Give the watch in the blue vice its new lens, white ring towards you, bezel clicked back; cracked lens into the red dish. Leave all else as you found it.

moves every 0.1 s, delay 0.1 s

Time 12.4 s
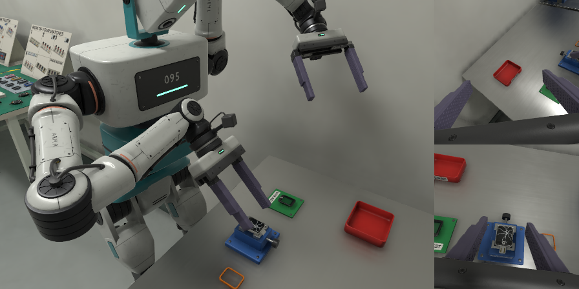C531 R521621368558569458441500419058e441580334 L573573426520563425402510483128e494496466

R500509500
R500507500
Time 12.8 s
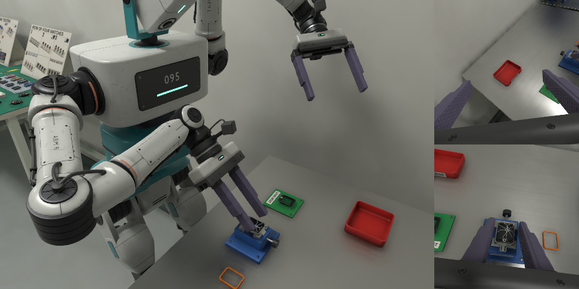C531 R521625368558569458441500419043e440582334 L573573426520563425402510483128e494496466

hold
hold
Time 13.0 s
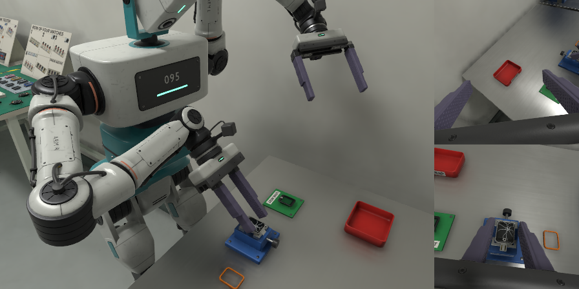C531 R521626368558569458441500419043e440583334 L573573426520563425402510483128e494496466

hold
R500500500500500500460
R500500500500500500460
R500500500500500500460
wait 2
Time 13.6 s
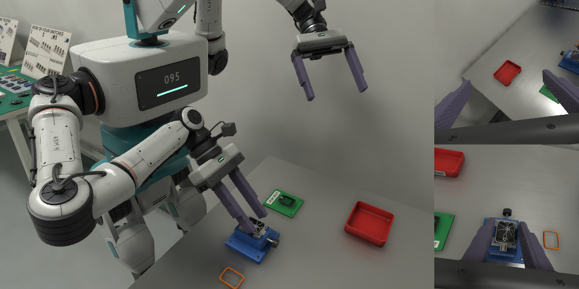C531 R521626368558569458441500419043e440583334 L573573426520563425402510483128e494496466

R500500500500500500490
R500500500500500500490
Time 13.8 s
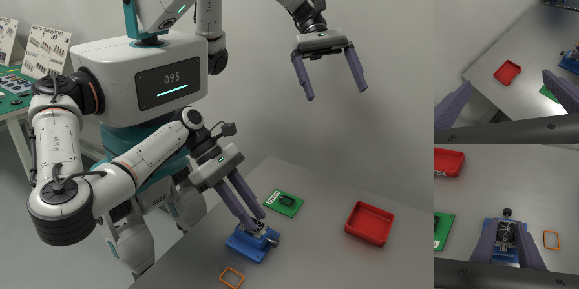C531 R521626368558569458441500419031e440583334 L573573426520563425402510483128e494496466

R500500500500500500490
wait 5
R500495500
R502490500
R510485502500498499500
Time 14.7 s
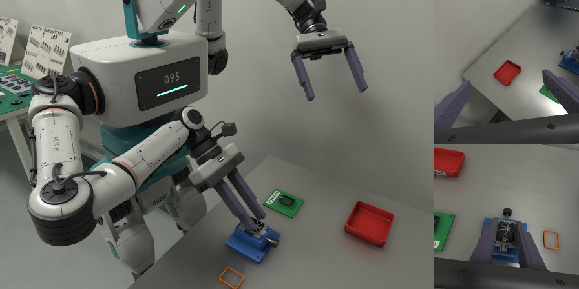C531 R521625368558569458441500419031e440583334 L573573426520563425402510483128e494496466

R522485504500495499500
R535489506500492499500
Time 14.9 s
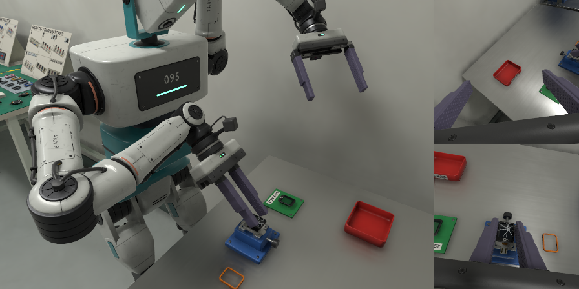C531 R522622368559569458442501419031e441581334 L573573426520563425402510483128e494496466

R545493508499490499500
R551497509499487499500e516493507
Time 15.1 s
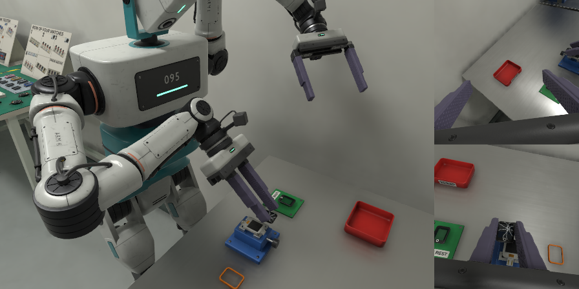C531 R527620369561569460445501417031e444580335 L573573426520563425402510483128e494496466

R553499510500484498500
R554500510500483497500
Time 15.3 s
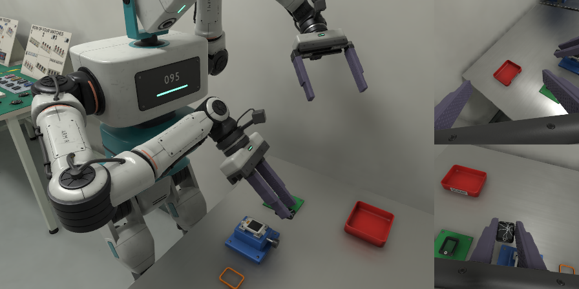C531 R541619371565569466454500411031e448578337 L573573426520563425402510483128e494496466

R554502510500483497500
R554503510500483498500
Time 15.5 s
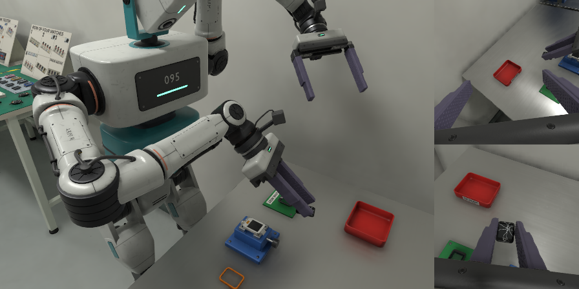C531 R552619374569568475465500406031e451578339 L573573426520563425402510483128e494496466

R553504510500483498500
R553505510499484497500
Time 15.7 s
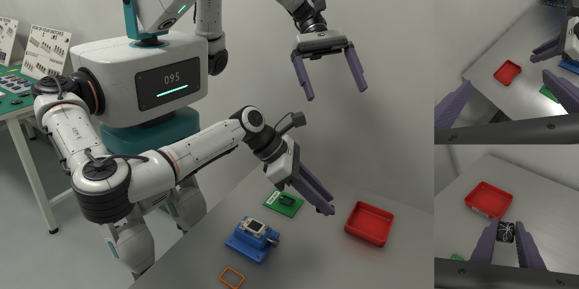C531 R561619375572567481474500403031e455578342 L573573426520563425402510483128e494496466

R552507509499485497500
R546510508500488498500
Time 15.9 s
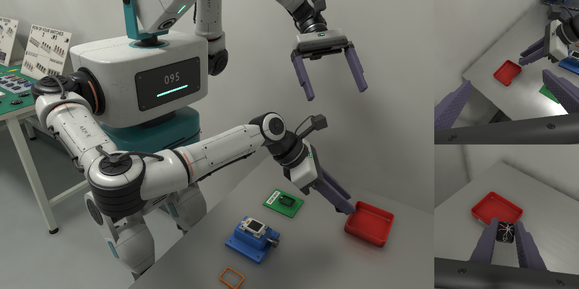C531 R576620378575566492489500401031e460579345 L573573426520563425402511483128e494496466

R538512506500491498500
R524512504
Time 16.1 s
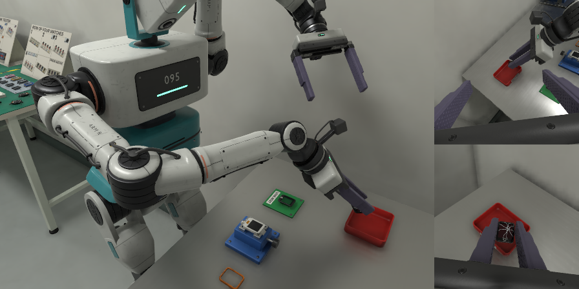C531 R584622379576565498497500400031e466580351 L573573426520563425402511483128e494496466

R511512502500498499500
R503508500
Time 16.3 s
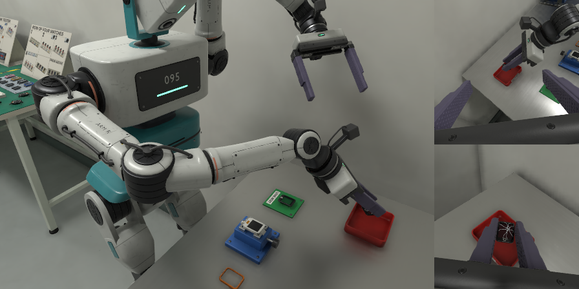C531 R592625380576565502503500400031e469581355 L573573426520563425402510483128e494496466

R501503500500499500500e500496500
R500500500e501495500
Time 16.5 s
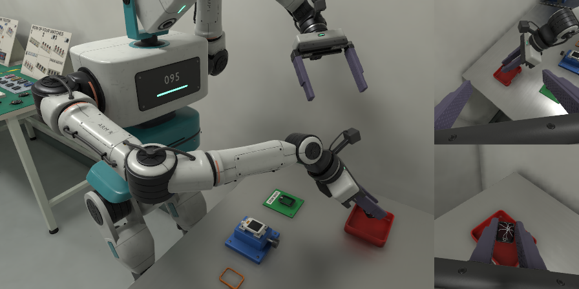C531 R593627380576564503503500400031e470582355 L573573426520563425402510483128e494496466

hold
R499502500
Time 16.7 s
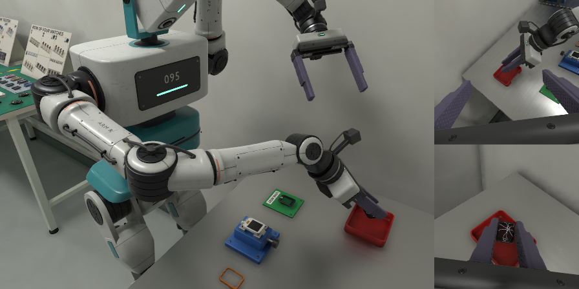C531 R593627380577564503504500400031e470581355 L573573426520563425402510483128e494495466

R499506500
R499511501
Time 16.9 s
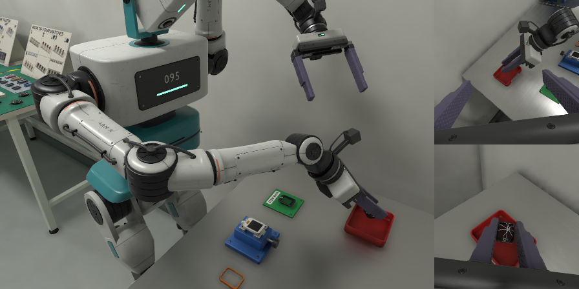C531 R593627380576564503504500400031e470581355 L573573426520563425402510483128e494495466

R499515501
R499517500500500501500
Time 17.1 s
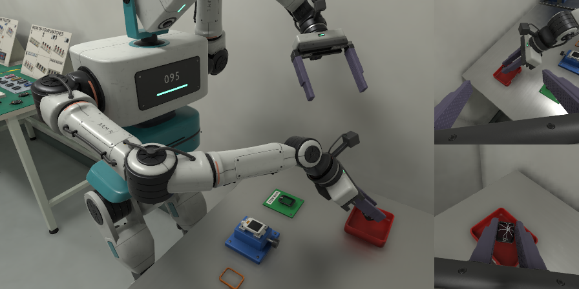C531 R593629381576564503504500400031e470582355 L573573426520563425402510483128e494495466

R499516500
R500512500
